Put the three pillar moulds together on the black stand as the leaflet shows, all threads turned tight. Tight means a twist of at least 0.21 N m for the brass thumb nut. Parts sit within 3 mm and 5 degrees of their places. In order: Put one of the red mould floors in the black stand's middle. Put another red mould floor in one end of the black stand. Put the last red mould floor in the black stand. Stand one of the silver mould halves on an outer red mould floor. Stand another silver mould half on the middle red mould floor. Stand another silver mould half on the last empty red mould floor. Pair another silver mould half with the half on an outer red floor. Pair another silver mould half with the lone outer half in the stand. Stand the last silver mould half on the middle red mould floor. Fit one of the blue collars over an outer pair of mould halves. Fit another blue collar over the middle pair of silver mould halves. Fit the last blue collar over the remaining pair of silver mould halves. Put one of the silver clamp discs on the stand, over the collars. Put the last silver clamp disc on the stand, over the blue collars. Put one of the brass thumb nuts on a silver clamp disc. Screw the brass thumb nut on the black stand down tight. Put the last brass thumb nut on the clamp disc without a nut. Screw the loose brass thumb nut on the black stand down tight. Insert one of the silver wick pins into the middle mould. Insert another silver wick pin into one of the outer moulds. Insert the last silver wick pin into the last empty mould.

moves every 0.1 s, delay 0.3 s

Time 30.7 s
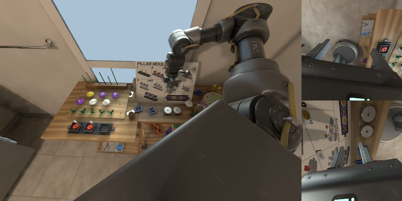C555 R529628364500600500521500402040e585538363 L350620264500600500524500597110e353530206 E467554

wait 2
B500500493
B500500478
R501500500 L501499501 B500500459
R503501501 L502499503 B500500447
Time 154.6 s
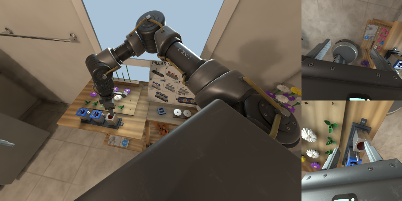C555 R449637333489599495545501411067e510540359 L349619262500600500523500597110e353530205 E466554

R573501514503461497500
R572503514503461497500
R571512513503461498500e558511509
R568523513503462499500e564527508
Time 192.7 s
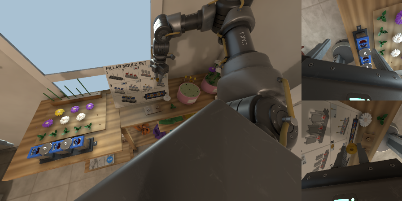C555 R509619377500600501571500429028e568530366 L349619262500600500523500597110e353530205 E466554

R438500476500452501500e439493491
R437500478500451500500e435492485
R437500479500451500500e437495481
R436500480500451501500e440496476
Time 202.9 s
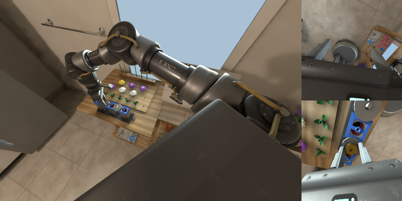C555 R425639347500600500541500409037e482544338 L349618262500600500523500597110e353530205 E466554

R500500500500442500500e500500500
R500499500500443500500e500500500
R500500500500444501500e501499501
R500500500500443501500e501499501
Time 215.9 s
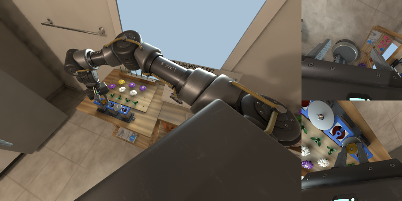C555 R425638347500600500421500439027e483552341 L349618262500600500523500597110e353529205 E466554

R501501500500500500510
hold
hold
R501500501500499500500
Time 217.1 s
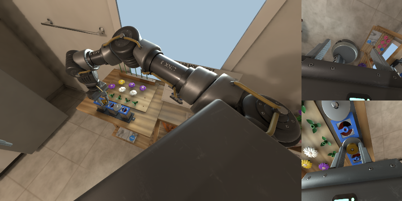C555 R425638348500600500464500407037e483548340 L349618262500600500523500597110e353529205 E466554

R500500501500443500500e500498500
R501500500500443500500e501499501
R501500500500443501500e501500501
R500500500500443500500e500501500
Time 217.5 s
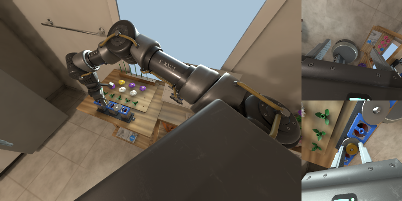C555 R425639348500600500557500418037e482544338 L349618262500600500523500597110e353529205 E466554

R500499500500443500500e500500500
R500500500500442500500e500500500
R500500500500443500500e501500501
R500500500500444500500e501500501
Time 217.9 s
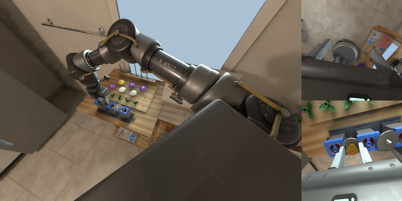C555 R425639348500600500598500478037e482544338 L349618262500600500523500597110e353530205 E466554

R500500500500443500500e501499501
R500500500500442500500e501499501
R500500500500443500500e501500501
R500500500500443500500e501500501
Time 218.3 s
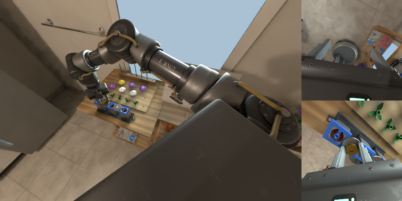C555 R425639347500600500580500559037e482544338 L349618262500600500523500597110e353529205 E466554

R500500500500443500500e501499501
R500500500500444500500e501500501
R501500500500443500500e501500501
R501500500500443500500e500499500
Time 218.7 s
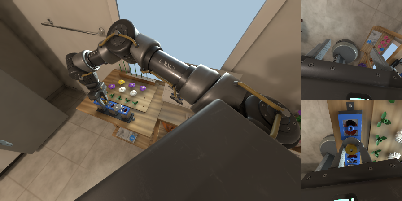C555 R425639347500600500496500600037e482544338 L349618262500600500523500597110e353529205 E466554

R500499501500443500500e500496499
R500500500500443500500e500497499
R500500499500447500477
R500500499499466500500
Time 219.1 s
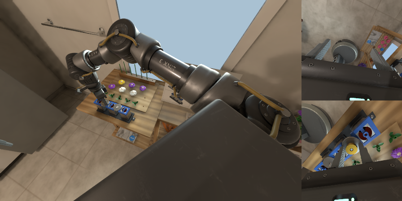C555 R425639347500600500422500563037e482543338 L349618262500600500523500597110e353530205 E466554

hold
hold
hold
R500500501500500500500
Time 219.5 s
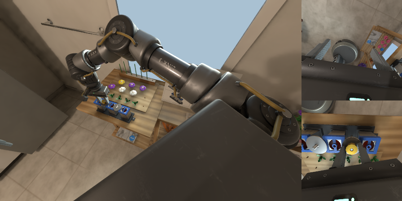C555 R425639347500600500400500506027e481541337 L349618262500600500523500597110e353529205 E466554

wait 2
R500500501500524500500
R500500501500548500500
R500500501500557500500
R500500501500558500500
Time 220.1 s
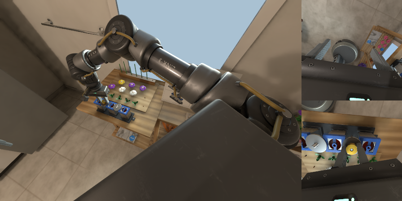C555 R425639348500600500402500519027e482542338 L349618262500600500523500597110e353529205 E466554

R500500501500558500500
R500500501500557500500
R500500501500557500500
R500500501500558500500e500505500
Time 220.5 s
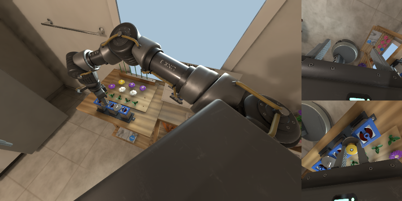C555 R425639347500600500441500580027e482546340 L349618262500600500523500597110e353529205 E466554

R500500501500558500500e499498499
R500500502500558500500
R500500502500557500500e500502499
R500500502500557500500e500497500
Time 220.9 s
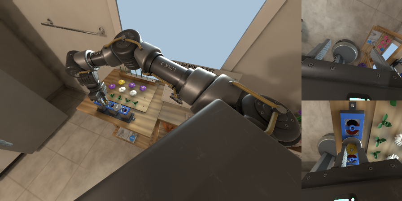C555 R425640347500600500532500595027e483551341 L349619262500600500523500597110e353530205 E466554

R500500502500557500500e500498500
R500500502500557500500e500500500
R500500502500557500500e499499499
R500500502500557500500e499499500
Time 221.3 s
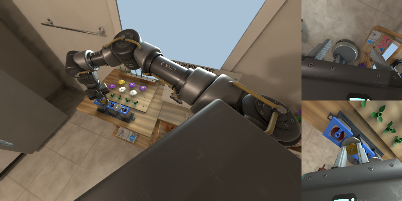C555 R425639347500600500593500538027e483550341 L349618262500600500523500597110e353529205 E466554

R501500502500557500500e501499501
R501500502500557500500e501501501
R501500502500558500500e501501501
R501500502500557500500e500500500
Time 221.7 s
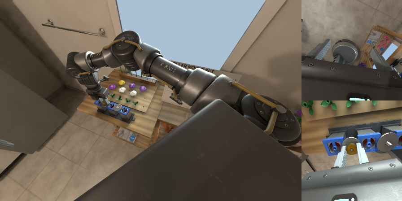C555 R425640347500600500589500455027e483551340 L349618262500600500523500597110e353530205 E466554

R501500502500558500500e500500500
R501500502500558500500e500498500
R501500502500557500500
R501500501500557500500e500501500
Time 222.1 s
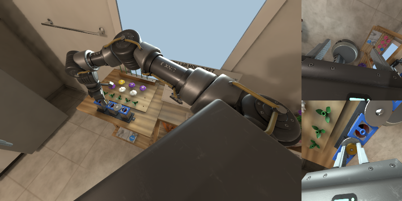C555 R425639347500600500534500406027e483551340 L349618262500600500523500597110e353530205 E466554

R501500501500557500500e500498501
R501500501500553500500
R501500501500533500500
hold
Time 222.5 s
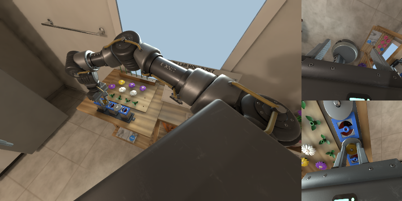C555 R425640347500600500442500419027e483551340 L349618262500600500523500597110e353530205 E466554

hold
R501500501500500500500
hold
R501500501500500500510
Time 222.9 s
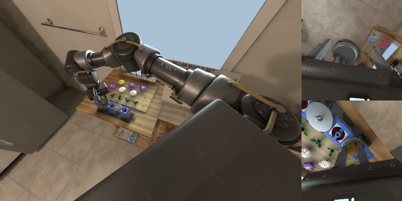C555 R425639348500600500421500439027e483553340 L349618262500600500523500597110e353529205 E466554

hold
hold
hold
R500500499500495500500
R500500499500476500500e499491498
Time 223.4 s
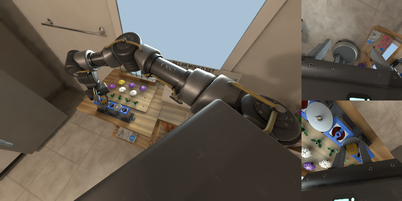C555 R425639348500600500421500439037e483553340 L349618262500600500523500597110e353529205 E466554

R500499500500455500500
R501499500500445500500
R500500499499444500500
R500500499499443500500
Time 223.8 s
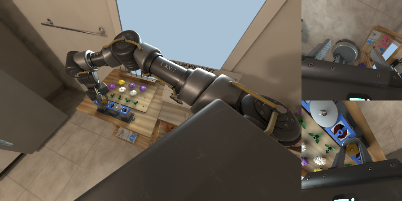C555 R425640348500600500438500422037e483551340 L350618262500600500523500597110e353530205 E466554

R500499500500444500500
R500500500500444500500
R500499500500444501500e500496499
R501500500500444501500e502500502
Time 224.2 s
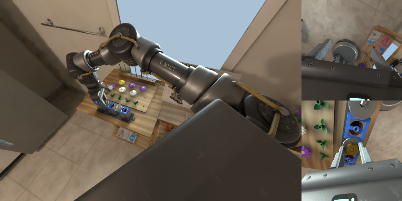C555 R425640347500600500529500404037e482545338 L349618262500600500523500597110e353530205 E466554

R501500500500444500500e501500501
R500499501500444500500e500502501
R500499500500444500500e500503501
R500500500500443500500e501500501
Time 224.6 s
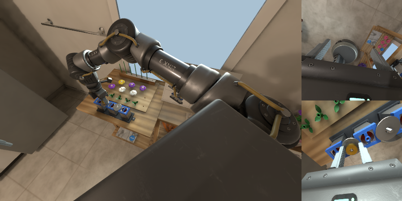C555 R425639347500600500591500458037e482543338 L349618262500600500523500597110e353529205 E466554

R500501500500443500500e500501500
R500500500500443501500e501500501
R500499500500443501500e501499501
R501500500500443500500e500499500
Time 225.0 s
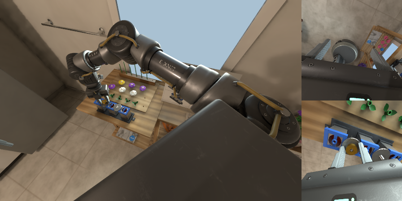C555 R425639348500600500595500531037e482544339 L349618262500600500523500597110e353529205 E466554

R501500500500444500500e500500500
R500500500500443500500e500500500
R500499500500443500500e500499500
R500499500500443500500e500496499
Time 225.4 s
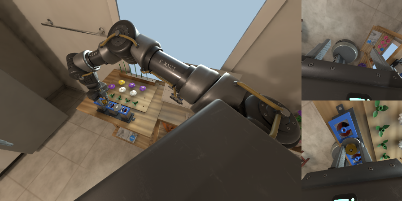C555 R425640348500600500540500592037e482544339 L349618262500600500523500597110e353530205 E466554

R500500500500443500500e500497499
R500500500500443500500e500500500
R500499500500444500500e501499501
R500500500500444500500
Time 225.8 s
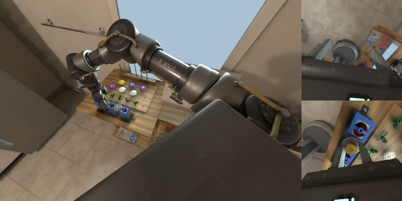C555 R425639348500600500447500585037e482543338 L349618262500600500523500597110e353529205 E466554

R500500500500447500477
R500499500500467500500
R501499500500489500500
hold
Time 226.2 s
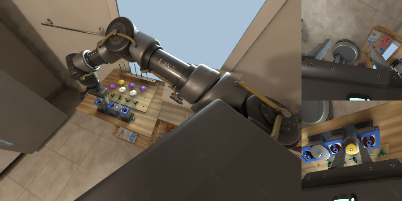C555 R425639348500600500402500518035e481541337 L349618262500600500523500597110e353529204 E466554

hold
hold
R500499500500524500500
R500500500500548500500
R500500500500557500500
